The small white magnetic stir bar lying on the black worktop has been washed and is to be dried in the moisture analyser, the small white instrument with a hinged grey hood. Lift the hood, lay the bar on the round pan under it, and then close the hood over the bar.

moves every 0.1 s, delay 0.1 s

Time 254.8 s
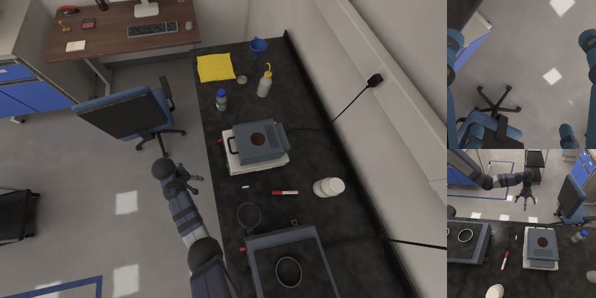C569 R454690284500600500402500480150t500414647i586500647m500586647r414500647e488631226

hold
R506499496502504501500t500504500i496500500m500496500r504500500
R516497488505509503500t500507500i493500500m500493500r507500500
R528497479509515506500t500510500i491500500m500490500r510500500
R536496474512520508500t500510500i490500500m500490500r510500500
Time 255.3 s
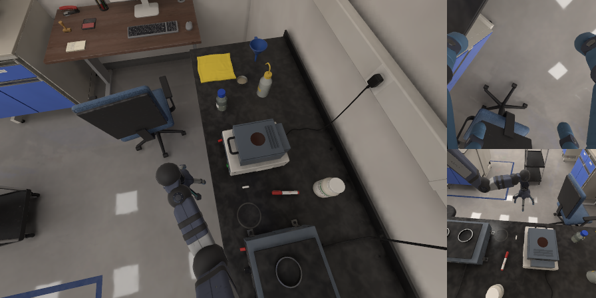C569 R459689281497600506401498489144t500420647i580500647m500580647r420500647e491634221

R543495469513523510500t500508500i490500500m500490500r510500500
R545494467514525511500t500506500i489500500m500490500r510500500
R546493465515526511500t500505500i489500500m500489500r511500500
R546493465516525511500t500506500i489500500m500489500r511500500
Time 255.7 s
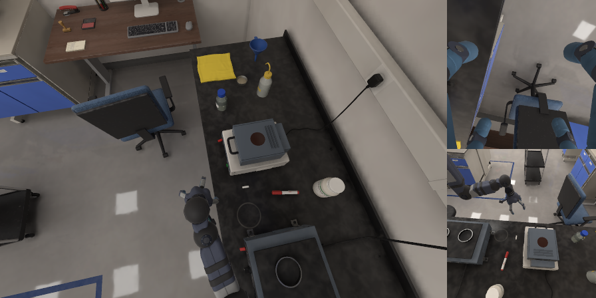C569 R479686266487594531406479526118t500431647i565500647m500566647r434500647e511642186

R546494466516524511500t500507500i489500500m500489500r511500500
R545494468516524510500t500508500i489500500m500489500r511500500
R540494473514521508500t500508500i489500500m500489500r511500500
R532495478512517505500t500508500i489500500m500489500r511500500
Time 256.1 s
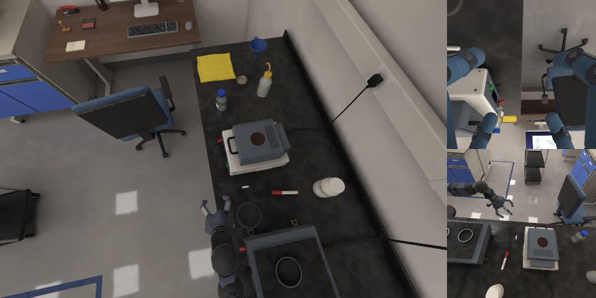C569 R495683255489584553421460547099t500439647i554500647m500554647r446500647e517637160

R520496487508511503500t500508500i488500500m500489500r512500500
R510499494t500508500i495500500m500495500r505500500e497492486
Rt500509500i495500500m500494500r505500500
Rt500510500i497500500r503500500
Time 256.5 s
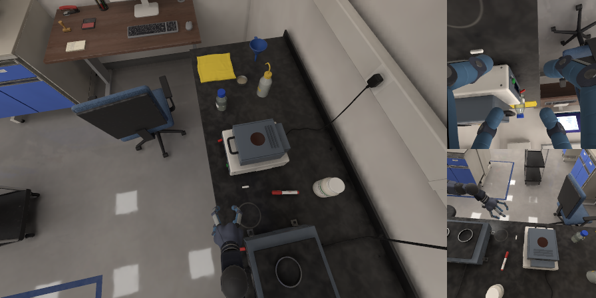C569 R502682250493579561430452553078t500449647i543500647m500544647r457500647e517630145

R501500500t500501499i497500499m500497499r503500499
Rt500509498i484500496m500485496r516500496
Rt500503500i499500500m500499500r501500500
Rt500504501 B502503496
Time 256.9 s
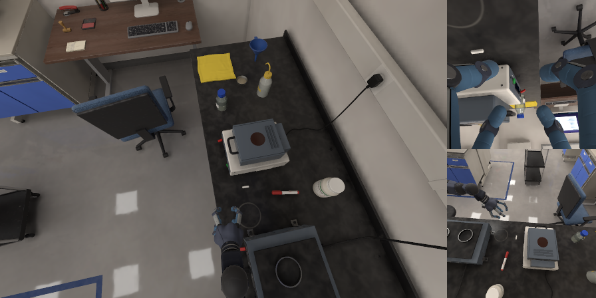C569 R502682250493579561430453553060t500458646i534500645m500534645r466500645e516630145

B504508488
Rt500501500 B507514480
Rr499500500 B510520473
B513525465
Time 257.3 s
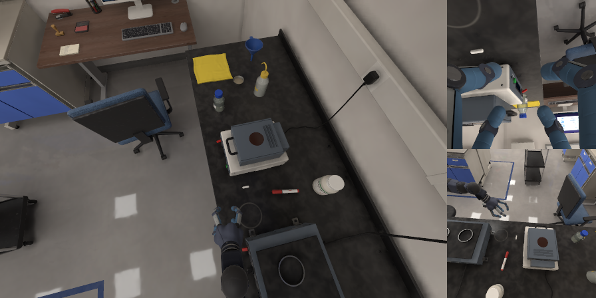C569 R502682250493579561430453553063t500460647i540500647m500539647r460500647e516630145

B516529458
B519533452
B522538445
B524542439
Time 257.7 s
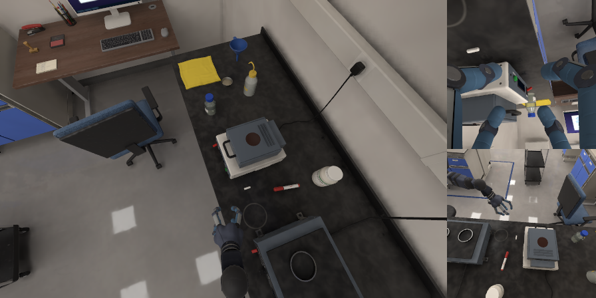C569 R502682250493579561430452553063t500460647i540500647m500539647r460500647e516630145

B526545434
B528548430
B530551426
B531553423
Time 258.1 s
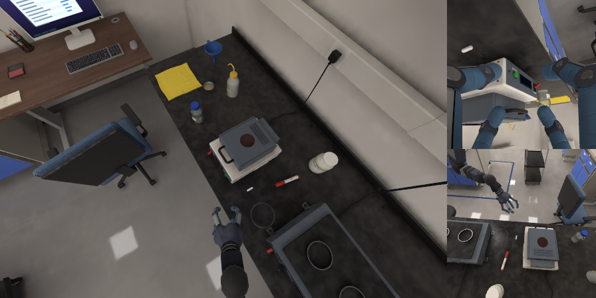C569 R502682250493579561430452553063t500460647i540500647m500539647r460500647e520630145

B533555420
B534556418
B534557417
B534557416
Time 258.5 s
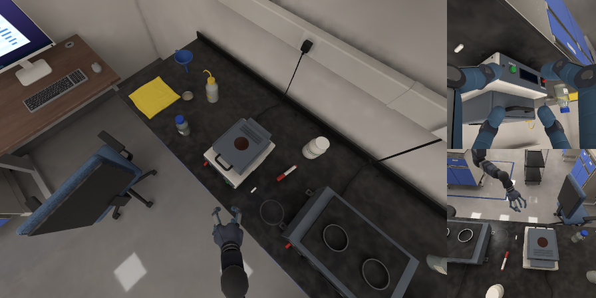C569 R502682250493579561430452553063t500460647i540500647m500539647r460500647e521630145

B534556416
B534556418
B533555420
B531553422
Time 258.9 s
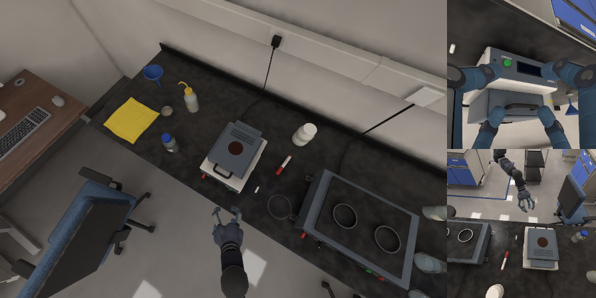C569 R502682250493579561430452553063t500460647i540500647m500539647r460500647e521630145

B529550425
B514528429
B502506434
R509501497500500499500 B500497439
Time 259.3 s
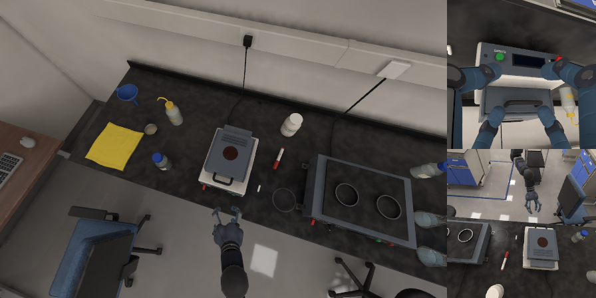C569 R503682250493579561429453553063t500460647i540500647m500539647r460500647e516630145

B502497445
B504498451
B505498458
B505499465
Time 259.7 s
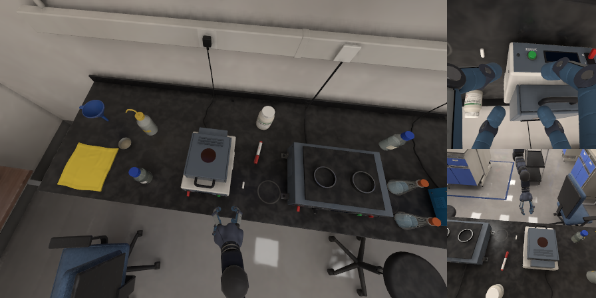C569 R502682250493579562429452552063t500460647i540500647m500539647r460500647e517630145

B504499472
B503499479
B502499487
hold
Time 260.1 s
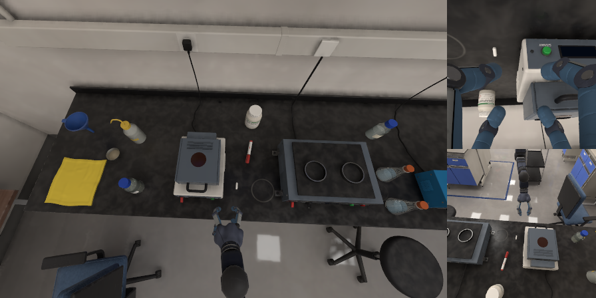C569 R502682250493578562429452552063t500460647i540500647m500539647r460500647e516630145

hold
hold
R491500504504498503500t500504500i496500500m500496500r504500500
R481501509508497505500t500507500i492500500m500494500r507500500
R474501511510495508500t500507500i494500500r505500500
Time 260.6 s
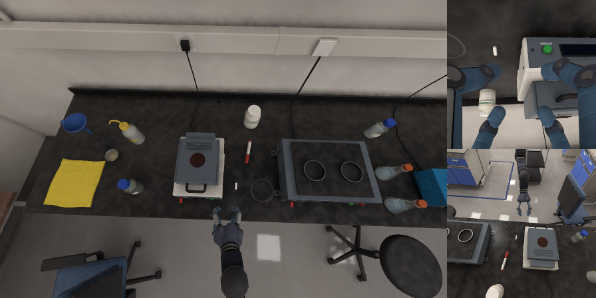C569 R501682251491577563430450551062t500461647i539500647m500539647r461500647e516630145

R471501512511494508500t500505500i494500500m500494500r505500500e518501506
R475501510509496506500t500505500i495500500m500494500r505500500e540502517
R482501508507498504500t500503499i495500499m500495499r505500499e551503528
R485501507507498503500t500507498i490500497m500491497r510500497e545503533
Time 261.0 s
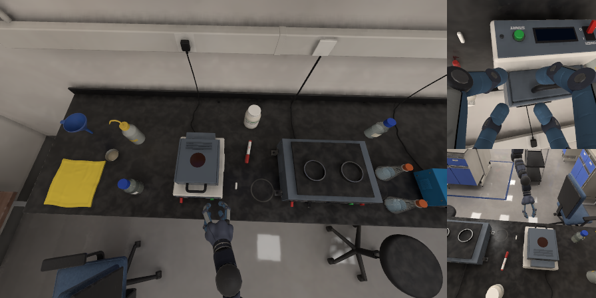C569 R489682256479565573433436537045t500470647i531500647m500531647r469500647e532631152

R486501506506498502500t500501500i499500500m500499500r501500500e532503533
R485501508507499501500t500503500i496500499m500495499r504500499
R480501510509499501500t500498501i504500501m500503501r497500501
R477502512510499501500i503500501r498500501
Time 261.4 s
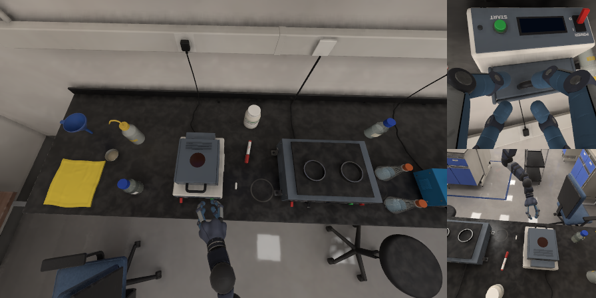C569 R483682259475558578434431530038t500473646i526500646m500526646r473500646e542632164

R476504516510500500500
R477507521509501498500
R483510524506501497500
R490511523503501497500t500501500i499500500m500500501r501500500
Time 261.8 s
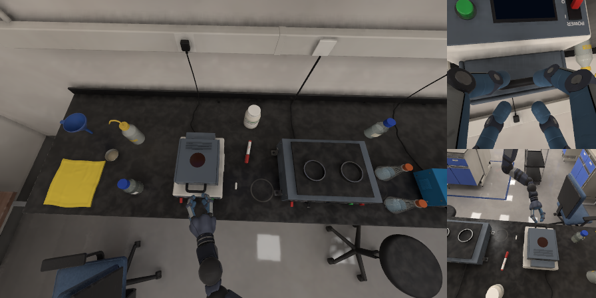C569 R472684268476545586433428518041t500472646i529500647m500529646r471500647e533638177

R495509518501501498500t500504500i495500500m500496500r505500500
R497506512
R499503506t500504500i495500500m500495500r505500500
Rt500504500i495500500m500495500r505500500
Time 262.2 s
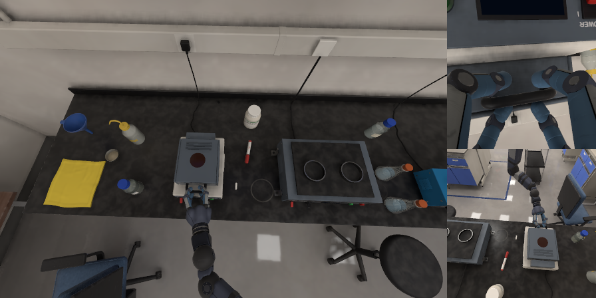C569 R470688274478544587432429518035t500475646i526500647m500526646r474500647e527640177

Rt500504500i495500500r505500500
Rt500504500i495500500m500495500r505500500
Rt500504500i494500500m500495500r505500500
R500499500t500504500i494500500m500495500r505500500
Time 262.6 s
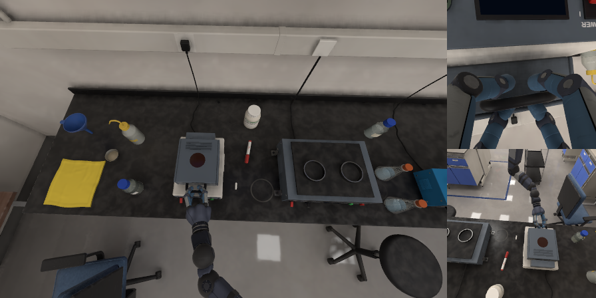C569 R470688275478544587432429518024t500480646i519500647m500521647r481500647e527640177

R500496500t500504500i494500500m500495500r505500500
R500488500t500504501i494500500m500494500r506500500
R500478500499500500500t500504500i499500499m500494500r506500500
R500467503498499501500t500500499m500494500r506500500
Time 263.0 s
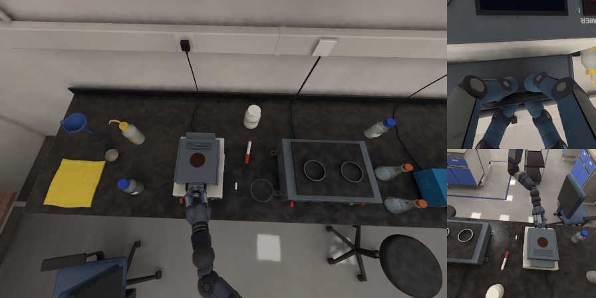C569 R470686275478544587432429518016t500484647i517499649m500516647r486500647e527640177

R500456507498497502500m500499499r506500499
R500448512497496503500r507500499
R500445518497496503500t500503499i494502498m500495498r504500498
R500445525497496503500t500509496i486503493m500487494r509500494
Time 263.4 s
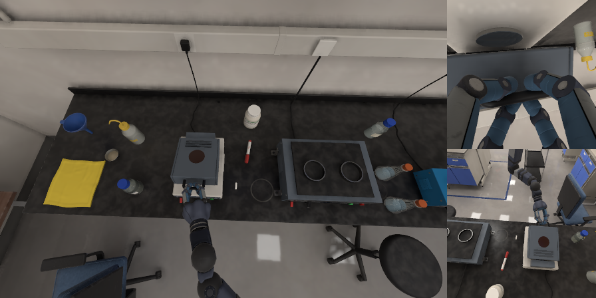C569 R470665278472548584433428519014t500483646i518497648m500513647r492500647e524640173

R500447530498497502500t500513494i479503489m500481490r515500490
R501450535496499500500t500513494i480503489m501481489r517501489
R502454539492502499500t500510495i483504491
R503458544489504497500r516501490
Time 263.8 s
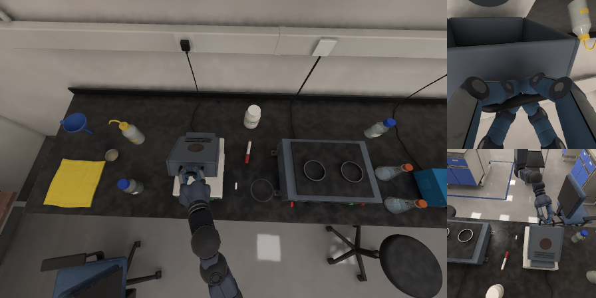C569 R470646289469551580434428520005t500488645i511496645m499509646r494499645e512642183

R502462546487505497500t500509495
R502468550487505496500
R502473553487504496500m499483490
R501478550488504497500
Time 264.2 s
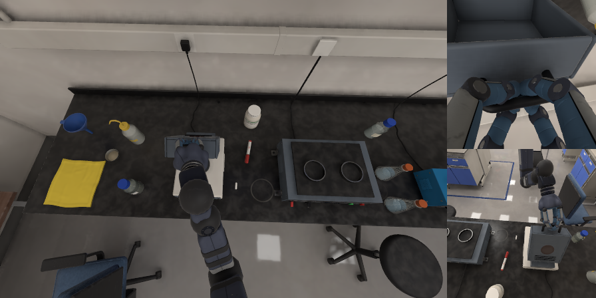C569 R471631309477565572433436537003t500489644i509497644m501508645r495499645e500637218

R501484544490503497500
R501491534492502497500t500505498i493502497m499491496r508501496
R501494524494501498500t500501500i500500501m500500501r500501500
R501496514t500499500i501500500m500502500r498500500
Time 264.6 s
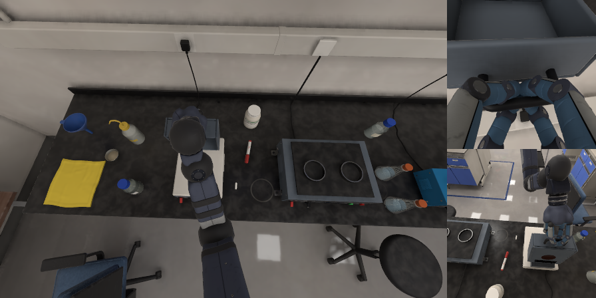C569 R471625328483577561432446549004t500489645i509498644m501508645r495499645e495622242

Rt500498500i502501500m500503500r497500500
R500500501t500498499i502501499m500502499
Ri502501499m500502499r497500499
Rt500494500i506502500m499507500r493500500
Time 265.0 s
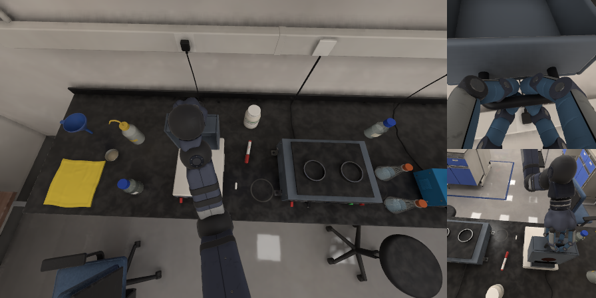C569 R472624331484579560431448551011t500485645i512497645m502512646r492499645e494619245

Rt500489501i512503501m499511501r486501501
Rt500489501i514503501m499510501r487501502
Rt500495501i508502501m499507501r490501501
R500500500t500500501i502500501r495500501
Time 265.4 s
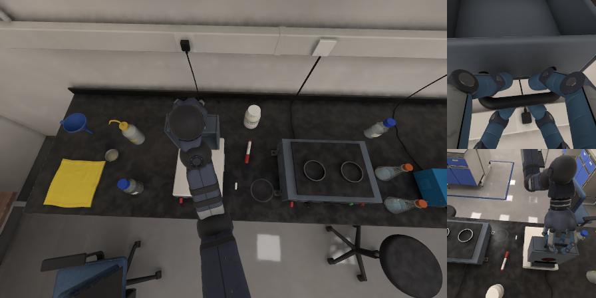C569 R471624331484579560431448550031t500474646i524500646m501521646r480500646e494619245

Rt500502500i499500501
R500498498t500498500i502500500m500504500r495500500
R502490492t500495500i505500500m500507500r493500500
R504483484501501501500m500506500
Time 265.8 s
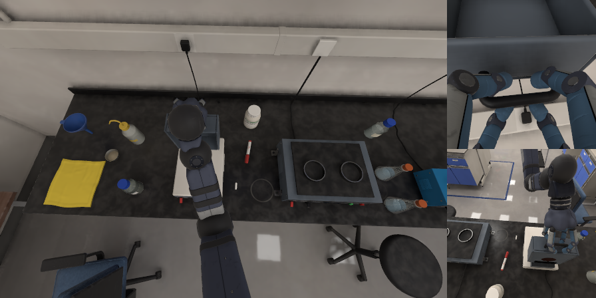C569 R472623330484579560431448550037t500473647i527500646m500526647r473500646e494619245

R506481472503501501500
R508487460505500501500
R509502450506499502500
R511517446506500503500t500502500i498500500m500497500r502500500
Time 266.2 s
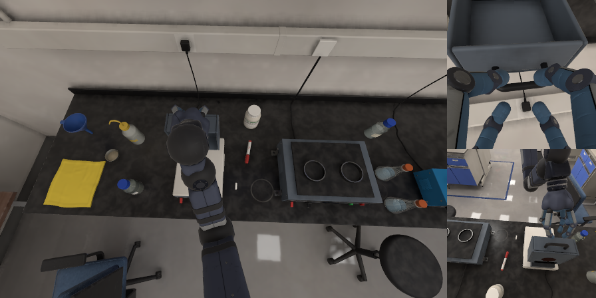C569 R474617317483574564433443548044t500470647i530500647m500530647r470500647e495623241

R517529449502501501500t500503499i497500499m500496499r503500499
R523536457497502498500t500507498i490500497m500490497r510500497
R529541468492503496500t500501500i499500500m500499500r501500500
R532545475488503495500t500503499i495500498m500494498r505500498
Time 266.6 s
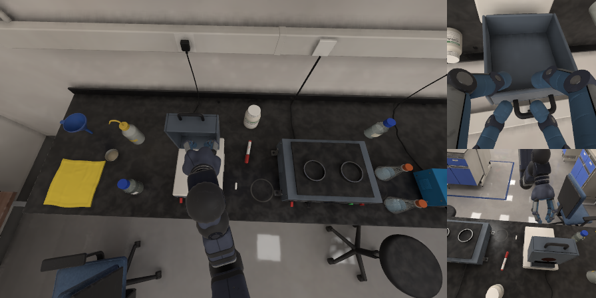C569 R483630297484574565434443548033t500475645i524500645m500524645r475500645e502636220

R534546482485503494500t500498501i503500501m500504501r497500501
R535547485484504493500i503500501m500503501r498500501
R535548488483504494500r497500502
R534549489482504495500i502500501
